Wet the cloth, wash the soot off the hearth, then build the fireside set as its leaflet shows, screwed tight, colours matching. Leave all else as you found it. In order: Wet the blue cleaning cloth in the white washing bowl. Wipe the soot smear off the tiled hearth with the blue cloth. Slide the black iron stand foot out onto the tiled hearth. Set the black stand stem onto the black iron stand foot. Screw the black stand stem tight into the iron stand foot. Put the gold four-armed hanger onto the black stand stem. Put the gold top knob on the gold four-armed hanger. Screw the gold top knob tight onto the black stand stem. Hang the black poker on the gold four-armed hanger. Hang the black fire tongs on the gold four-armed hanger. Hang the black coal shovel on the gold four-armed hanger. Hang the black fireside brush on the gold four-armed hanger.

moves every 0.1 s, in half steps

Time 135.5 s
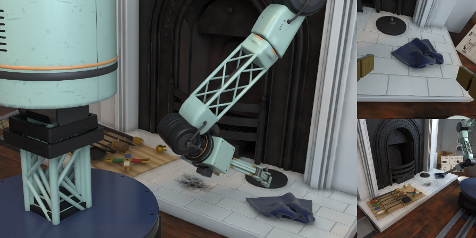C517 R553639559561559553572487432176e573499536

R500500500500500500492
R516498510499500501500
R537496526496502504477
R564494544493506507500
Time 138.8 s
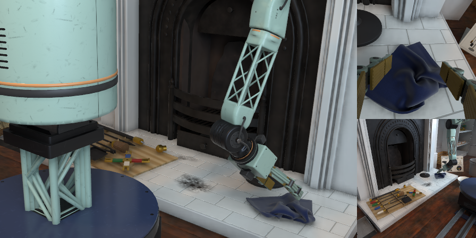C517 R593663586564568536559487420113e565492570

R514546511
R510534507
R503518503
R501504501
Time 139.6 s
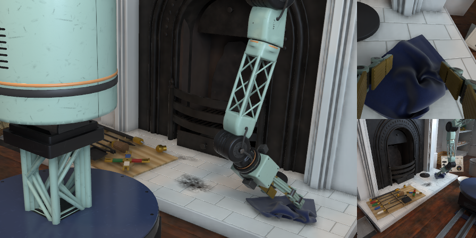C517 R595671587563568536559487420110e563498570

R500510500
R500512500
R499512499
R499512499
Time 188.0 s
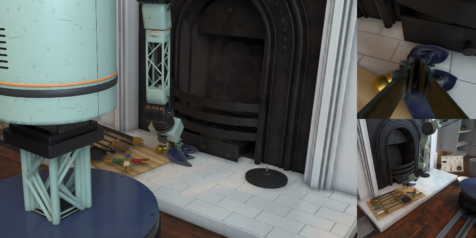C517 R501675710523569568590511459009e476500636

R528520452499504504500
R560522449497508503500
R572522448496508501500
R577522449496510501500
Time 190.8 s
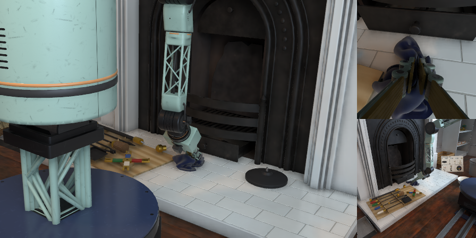C517 R522675684530569566585513449009e498499628

R531520475
hold
hold
R500520494497502500500
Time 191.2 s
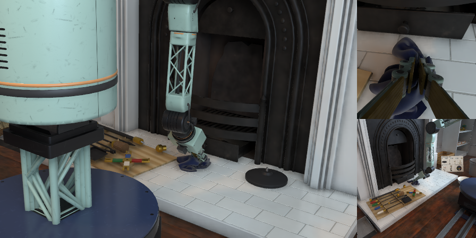C517 R526675682532569565584512446009e500499627

hold
hold
R501496493
R501468493
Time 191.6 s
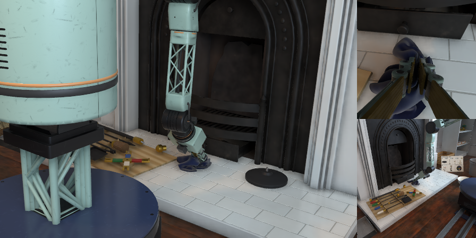C517 R527674681532569565583512446009e500498628

R500430497
R500402503
R500392503
R500392500
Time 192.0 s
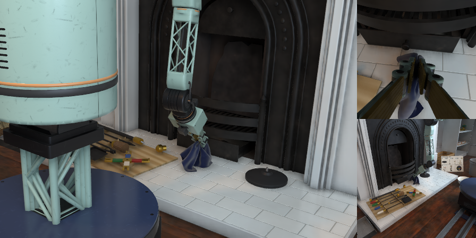C517 R526653680532570564583512446009e503479633

R499394490
R494402475499502501500
R490426442499504501500
R486454412496506501500
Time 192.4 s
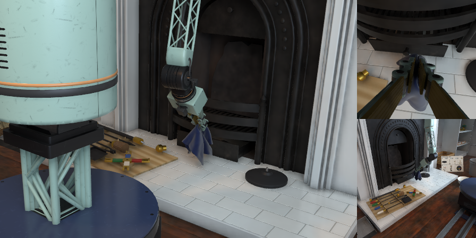C517 R525634671532572562582512444009e506458636

R482486391496506501500
R481506387496506501500
R483514404497506500500
R489512429497506500500
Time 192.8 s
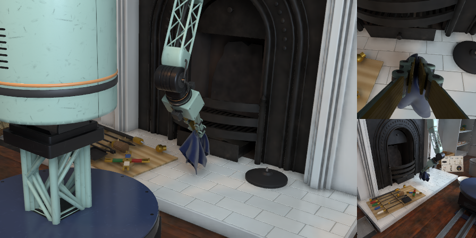C517 R521635650533573559580511441009e512460633

R493508462
R497502486
R499500499
hold
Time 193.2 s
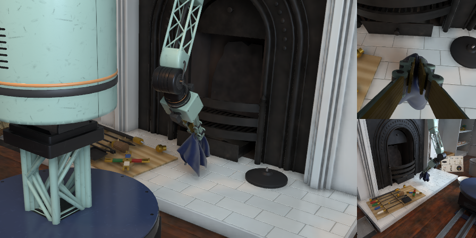C517 R521635646534574558580511441009e512462633

hold
R500498500500502500500
hold
R500500500
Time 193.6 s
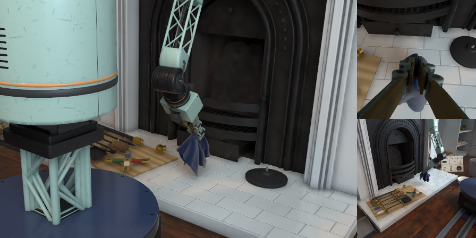C517 R521635646534574558579511440009e512462633

hold
hold
hold
hold
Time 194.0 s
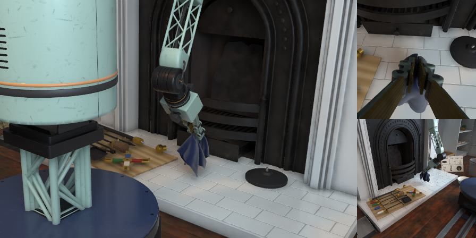C517 R521635647534574558579510440009e512462633

hold
hold
hold
hold
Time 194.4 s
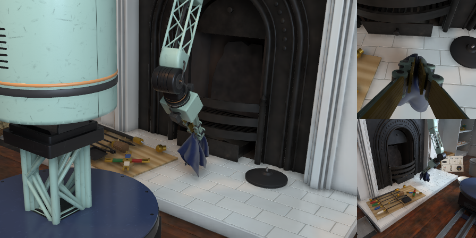C517 R521635647534574558579511440009e512462633

hold
hold
hold
hold
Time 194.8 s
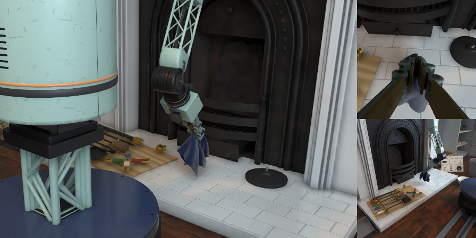C517 R521635647534574558579511440009e512462633

hold
hold
hold
hold
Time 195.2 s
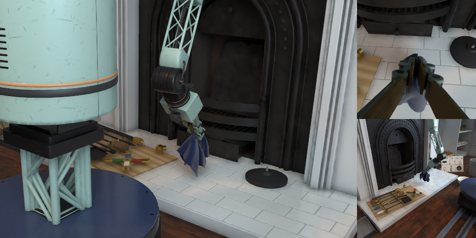C517 R521635647534574558579511440009e512462633

hold
hold
hold
hold
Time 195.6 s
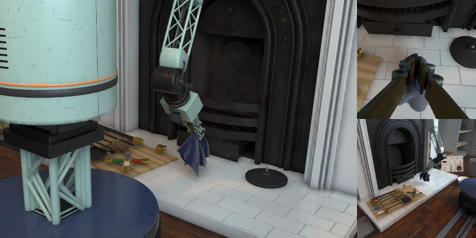C517 R521635647534574558579511440009e512462633

hold
hold
hold
hold
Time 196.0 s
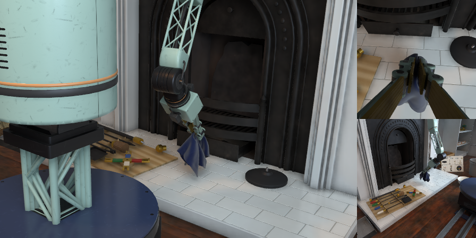C517 R521635647534574558579511440009e512462633

hold
hold
hold
hold
